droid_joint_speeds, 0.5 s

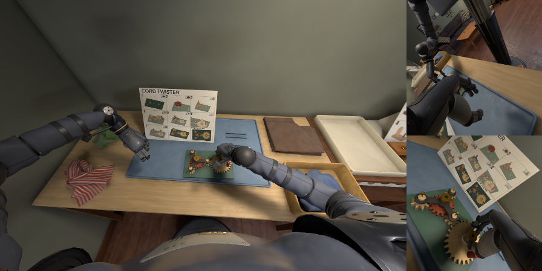R joints 15 41 -48 122 14 -70 43, 433 -140 73, 0 -1 -100, 97 26 0, 18, tips 15 31 124, 25 64 125, 5 63 124, -10 40 61, -21 40 55. L joints 70 51 -87 85 -64 83 79, 460 240 145, 0 0 -100, 64 77 0, 38, tips 15 -21 124, 24 -73 126, 6 -74 125, -10 -41 66, -21 -39 60. Torso joints 788. Camera 124 -9 692, 60 -7 -79, -12 -99 0

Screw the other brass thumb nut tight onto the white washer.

[-0.10, -0.22, 0.06, 0.01, -0.36, -0.36, 0.39, 0.97, -0.003, -0.021, 0.014, 0.002, 0.010, 0.006, 0.001, 0.009, 0.006, 0.000, 0.002, -0.005, 0.000, 0.002, -0.005, 0.00, 0.00, 0.00, 0.00, 0.00, 0.00, 0.00, 0.60, 0.000, 0.000, 0.000, 0.000, 0.000, 0.000, 0.000, 0.000, 0.000, 0.000, 0.000, 0.000, 0.000, 0.000, 0.000, 0.000]
